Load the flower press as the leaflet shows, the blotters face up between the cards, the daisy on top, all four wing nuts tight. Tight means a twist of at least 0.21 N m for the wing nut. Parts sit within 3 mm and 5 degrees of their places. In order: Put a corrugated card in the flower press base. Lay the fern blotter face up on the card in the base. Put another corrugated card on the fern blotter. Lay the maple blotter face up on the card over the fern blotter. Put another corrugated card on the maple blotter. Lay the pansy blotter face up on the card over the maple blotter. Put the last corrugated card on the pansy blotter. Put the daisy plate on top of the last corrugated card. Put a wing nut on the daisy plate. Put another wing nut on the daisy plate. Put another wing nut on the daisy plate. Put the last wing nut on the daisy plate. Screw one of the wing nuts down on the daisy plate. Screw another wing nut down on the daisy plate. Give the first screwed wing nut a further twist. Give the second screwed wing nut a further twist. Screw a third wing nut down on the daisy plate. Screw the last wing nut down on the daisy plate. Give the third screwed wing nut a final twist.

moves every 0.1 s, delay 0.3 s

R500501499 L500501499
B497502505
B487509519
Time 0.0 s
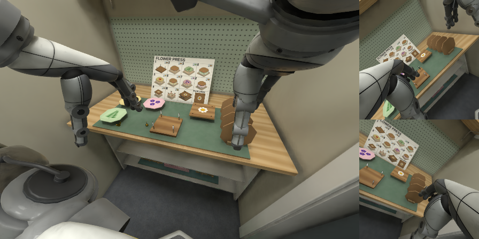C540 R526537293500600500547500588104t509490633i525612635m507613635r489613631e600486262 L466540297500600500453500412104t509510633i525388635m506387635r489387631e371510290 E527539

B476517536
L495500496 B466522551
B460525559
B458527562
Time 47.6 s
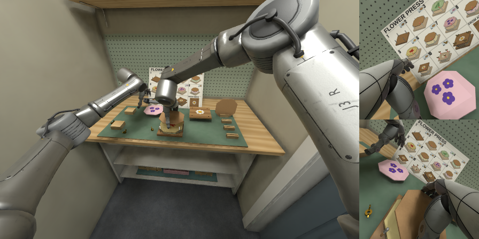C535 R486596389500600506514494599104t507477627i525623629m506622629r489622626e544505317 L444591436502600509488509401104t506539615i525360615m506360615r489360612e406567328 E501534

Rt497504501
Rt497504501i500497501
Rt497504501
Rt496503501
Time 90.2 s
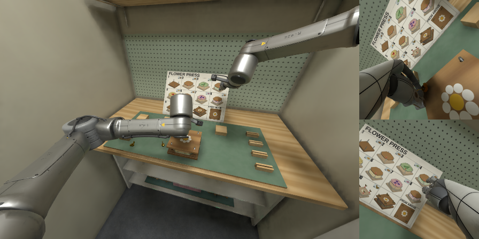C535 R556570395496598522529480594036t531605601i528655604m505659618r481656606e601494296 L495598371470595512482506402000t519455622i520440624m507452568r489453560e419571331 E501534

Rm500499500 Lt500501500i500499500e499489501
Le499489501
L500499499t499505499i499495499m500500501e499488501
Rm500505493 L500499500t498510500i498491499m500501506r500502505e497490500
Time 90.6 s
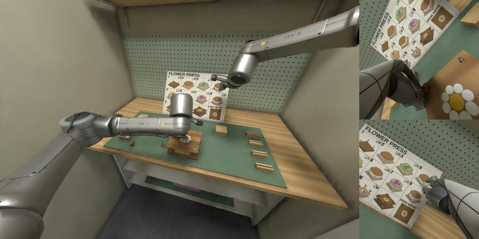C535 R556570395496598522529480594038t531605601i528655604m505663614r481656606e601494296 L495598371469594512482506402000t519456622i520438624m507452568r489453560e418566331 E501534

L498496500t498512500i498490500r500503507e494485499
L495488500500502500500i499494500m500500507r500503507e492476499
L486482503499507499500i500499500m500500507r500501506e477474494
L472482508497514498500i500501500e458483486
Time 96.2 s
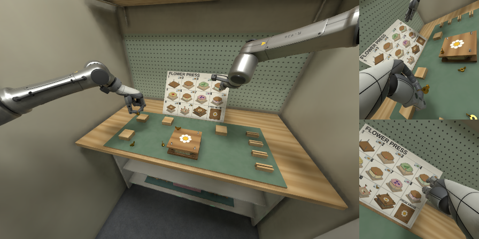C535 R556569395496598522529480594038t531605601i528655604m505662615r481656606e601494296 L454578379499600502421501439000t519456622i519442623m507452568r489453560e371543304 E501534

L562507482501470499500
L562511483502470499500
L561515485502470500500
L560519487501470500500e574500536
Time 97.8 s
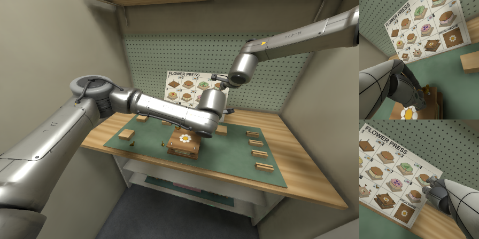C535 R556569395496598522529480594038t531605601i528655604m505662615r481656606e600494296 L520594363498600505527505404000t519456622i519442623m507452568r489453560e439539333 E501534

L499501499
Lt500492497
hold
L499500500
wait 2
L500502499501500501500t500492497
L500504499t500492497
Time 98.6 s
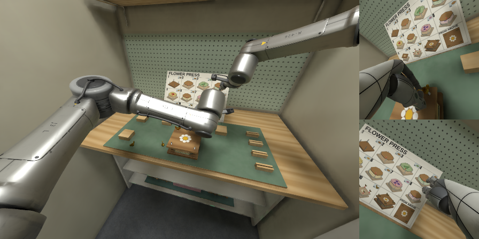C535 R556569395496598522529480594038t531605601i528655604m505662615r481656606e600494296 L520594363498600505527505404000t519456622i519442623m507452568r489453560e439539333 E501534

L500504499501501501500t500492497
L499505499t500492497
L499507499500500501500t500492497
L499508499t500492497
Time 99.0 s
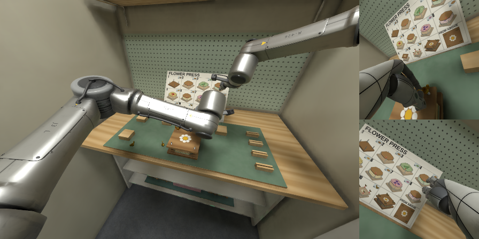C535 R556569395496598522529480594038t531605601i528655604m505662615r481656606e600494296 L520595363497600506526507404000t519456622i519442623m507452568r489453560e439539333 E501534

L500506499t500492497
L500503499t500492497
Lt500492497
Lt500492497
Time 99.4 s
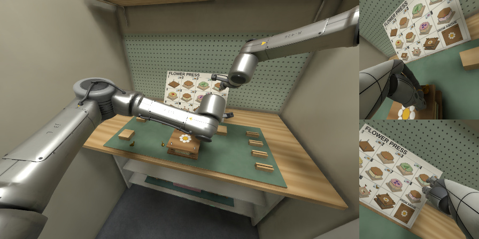C535 R556569395496598522529480594038t531605601i528655604m505662615r481656606e600494296 L520598363496600506526507404000t519456622i519442623m507452568r489453560e440541333 E501534

Lt500492497
Lt500492497
Lt500494498i501506497
Lt500498499i500502499
Lt500501500i500499500
L499500499
L499499499t500501500i500499500
Lt500501500i500499500
L500499499t500503500i500497500
Lt499507500i499493500m500501504r500501503
L499499499t499510500i499491500m500501507r500503506
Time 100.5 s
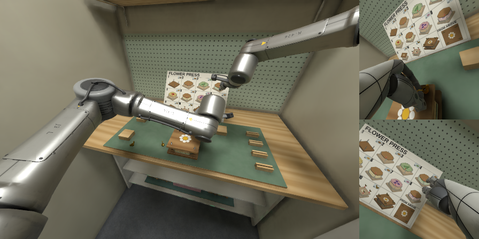C535 R556569395496598522529480594038t531605601i528655604m505662615r481656606e600494296 L520598363496600506526507404000t518458622i519440624m507452568r489453560e440541333 E501534

L497493499i499492500m500502508r500503507
L492485498500499500500m499500507r500502507e494479496
L477484495500497500500t500502501m499500505e482472494
L462487492500494499500r500500503e468479493
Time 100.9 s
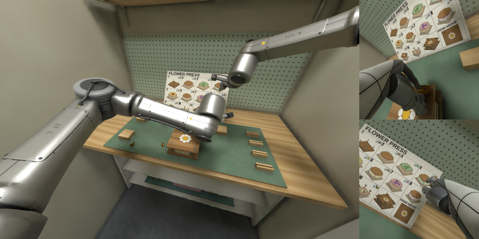C535 R556569395496598522529480594038t531605601i528655604m505662615r481656606e600494295 L519596363496600506526507404009t517467622i518431624m507453574r489456566e439540333 E501534

L448496491500490499500m500500502e460479490
L440506491499488499500r500500501e457484488
L438512492498485499500e455495488
L438517493498483499500e458506489
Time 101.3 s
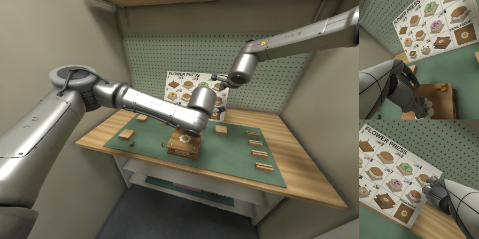C535 R556569395496598522529480594038t531605601i528655604m505662615r481656606e601494296 L505592360497600506535507407012t516469623i518429624m506453579r489456571e427529330 E501534

L438519494498481500500e458509488
L438519494499480500500e459508486
L438519493499478499500
L438517493498476499500
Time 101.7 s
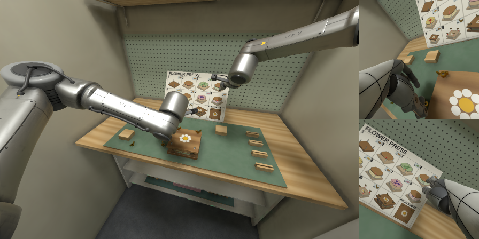C535 R556569395496598522529480594038t531605601i528655604m505662615r481656606e601494296 L478597358498600504556504418012t516469623i518429624m507453580r489456571e407530325 E501534

L441513493498476499500e468497480
L446509493498477499500e474488479
L462504494499483500500e483491485
L477502496499489500500
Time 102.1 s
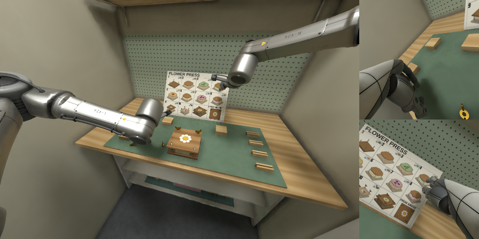C535 R556570395496598522529480594038t531605601i528655604m505662615r481656606e601494296 L452604356500600501581501441012t516469623i518429624m507453580r489456571e390532317 E501534

L490502498
hold
L500501499500500501500
hold
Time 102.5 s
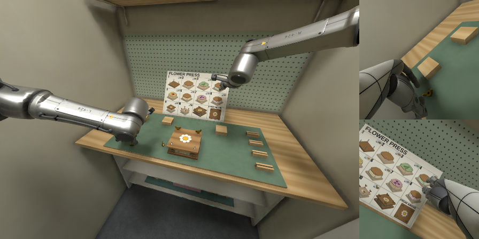C535 R556569395496598522529480594038t531605601i528655604m505662615r481656606e601494296 L440605354501600500590499456012t516469623i518429624m507453580r489456571e384529312 E501534

Lt501498500i500502500
L500505499t501494500i500505500
L501511499
L501515499t501494500i500505500
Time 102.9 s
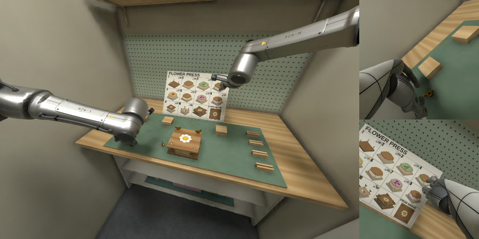C535 R556569395496598522529480594038t531605601i528655604m505662615r481656606e601494296 L440605354500600500590500456011t516469623i518429624m507453580r489456571e385529313 E501534

L500515500t501494500i501505500
L500511499t501494500i501505500
Lt501494500i501506500
Lt501495500i500506500
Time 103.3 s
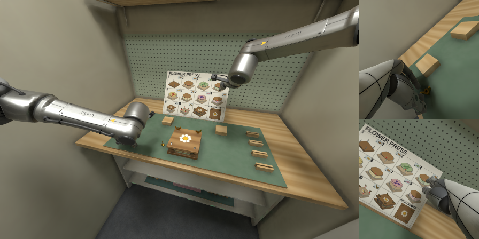C535 R556569395496598522529480594038t531605601i528655604m505662615r481656606e601494296 L440611355500600500590500456001t518461623i518434624m507454580r489456571e385533314 E501534

Li500506500
Lt500498499i500502499
Lt500495498i501505497m500499499r500500499
Lt501491496i502508495m500500497r500500497
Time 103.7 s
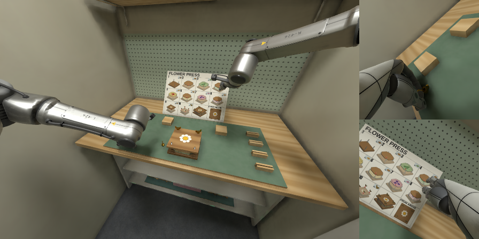C535 R556569395496598522529480594038t531605601i528655604m505662615r481656606e601494296 L440612354500600500590500456000t518456623i519440625m507454580r489456571e385534314 E501534

Lt501490496i502509495m500500496
Lt501490496r500500497
Lt501491496m500500497r500500497
Lt501491496m500500497r500500497
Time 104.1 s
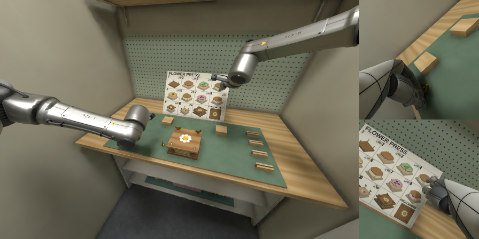C535 R556569395496598522529480594038t531605601i528655604m505662615r481656606e601494296 L440612354500600500590500456000t519455622i520440624m507453577r489456569e385534314 E501534

Lt500491497m500500497r500500497
Lt500492497m500500497r500499497
hold
Lt501491496m500500497r500499497
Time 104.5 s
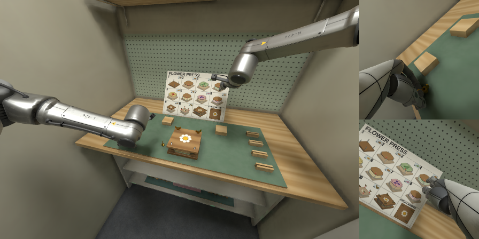C535 R556569395496598522529480594038t531605601i528655604m505662615r481656606e601494296 L440612354500600500590500456000t519454622i520440624m507453573r489456565e385534314 E501534

L500497500
L502492500500501501500
L512487499500503501500t500492497m500499498r500499499
L524483497500506500500
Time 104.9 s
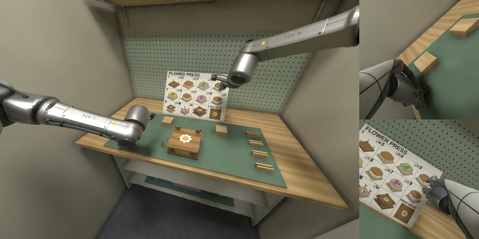C535 R556569395496598522529480594038t531605601i528655604m505662615r481656606e601494296 L440611354500600500590500456000t519454622i520440624m507453570r489455562e385533314 E501534

L540481495501511500500e525488513
L552481492501515500500e535482516
L558480489500517500500e543472514
L558479486500518500500e543472511
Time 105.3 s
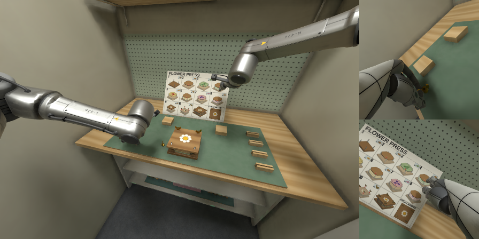C535 R556569395496598522529480594038t531605601i528655604m505662615r481656606e601494296 L451605353499600501585501448000t519454622i520440624m507452568r489454561e392529317 E501534

L557479484500518500500e541480510
L558481483500519500500e541487510
L558485483501520500500e541489508
L559489483501521500500
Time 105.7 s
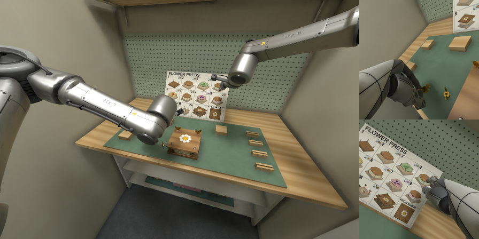C535 R556570395496598522529480594038t531605601i528655604m505662615r481656606e600494296 L476596348499600501568502427000t519454622i520440624m507452568r489454561e410519323 E501534

L557497484500522500500
L552504486500521499500
L538509491500516499500
L523511494500510499500
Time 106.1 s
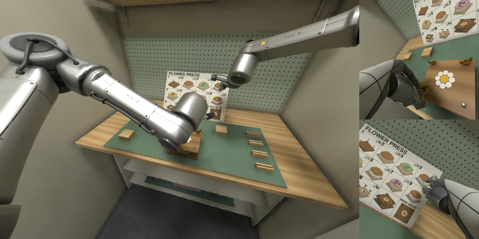C535 R556569395496598522529480594038t531605601i528655604m505662615r481656606e600494296 L501591340498600503542504409000t519454622i520440624m507452568r489454561e429516326 E501534

L510508497
L502504499
hold
hold
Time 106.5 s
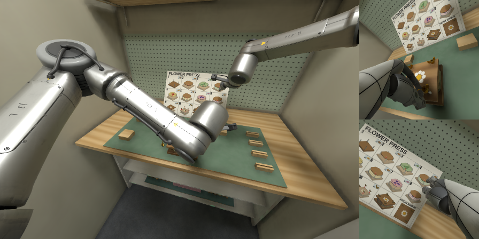C535 R556569395496598522529480594038t531605601i528655604m505662615r481656606e600494296 L513594337498600503527503404000t519454622i520440624m507452568r489454561e437519328 E501534

hold
L499502500501501500500
L498503500502501500500
L498504499
L499505499
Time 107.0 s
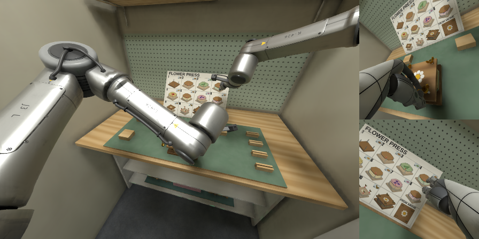C535 R556569395496598522529480594038t531605601i528655604m505662615r481656606e600494296 L513594337499600503527503404000t519454622i520440624m507452568r489454561e437519328 E501534

L500507499
L500508499
L499506499
L499503499
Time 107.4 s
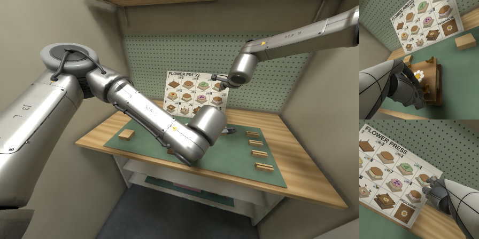C535 R556569395496598522529480594038t531605601i528655604m505662615r481656606e600494296 L512596337499600505526505404000t519454622i520440624m507452568r489454561e437521329 E501534

hold
hold
Lt500496498i500505498
L499500499t500499500i500501500
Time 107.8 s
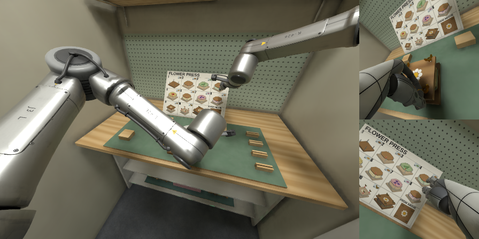C535 R556569395496598522529480594038t531605601i528655604m505662615r481656606e600494296 L512598337499600505526505404000t519455622i520440624m507452568r489454561e437522329 E501534

L499499499t500501500i500499500
L499499499
L499499499t500501499i500499499
L500499499i500499500
Lt499505500i500495500m500500501r500500501
L499499500t498510500i499492500m500501506r500502505
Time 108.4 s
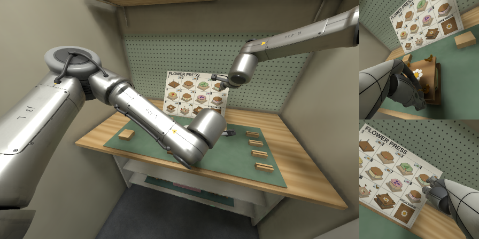C535 R556569395496598522529480594038t531605601i528655604m505662615r481656606e600494296 L512598337499600505526505404000t518457623i519439624m507452568r489454561e437521329 E501534

L498491499500501500500t498512500i498490499m500502508r500501506e497490496
L495481499500504499500i499494500m500501508r500501506
L486471499499511498500i499498500m500500506r500501506
L475466501498518496500m500499504
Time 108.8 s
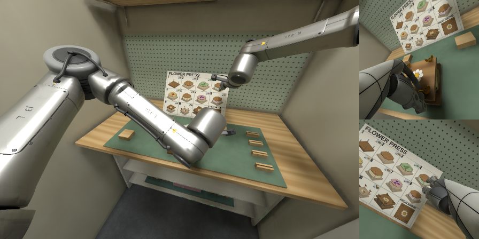C535 R556570395496598522529480594038t531605601i528655604m505662615r481656606e600494296 L512596337499600505525505403007t517465622i518431624m507453573r489456565e437520328 E501534

L463470505497523495500
L455477511496527494500r500500501
L453491517496529494500m500500501
L454503521496530493500e422523460
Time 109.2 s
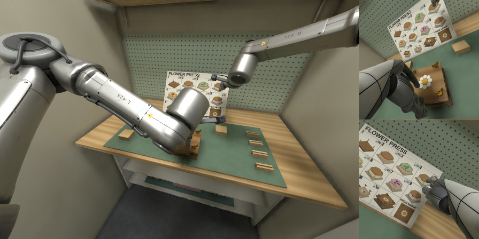C535 R556569395496598522529480594038t531605601i528655604m505662615r481656606e600494296 L503583339504600502501502400012t516470622i518429624m507453579r489457571e413515322 E501534

L460515523495529493500e441524465
L467523524496529493500e458525474
L476531524496529493500e475523486
L485537522496529493500
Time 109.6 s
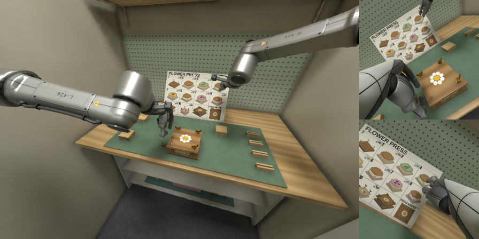C535 R556569395496598522529480594038t531605601i528655604m505662615r481656606e601494296 L485582347511599491458497409012t516470622i518429624m507453580r489457571e381524308 E501534

L494539520496528493500
L500537517497525494500
L502528511498519495500
L502518506499512497500
